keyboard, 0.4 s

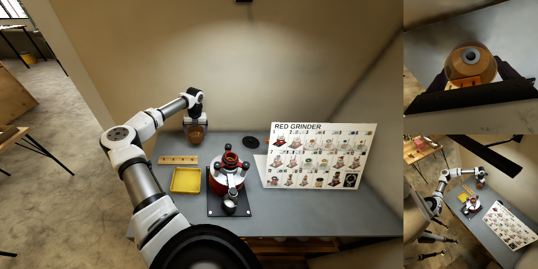R -34 537 577, 0 100 -1, 100 0 0, 98. Base. Head 4 44. Camera 629, 0 69 72, 100 0 0

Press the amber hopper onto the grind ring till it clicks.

> d13 r77 s23 x10
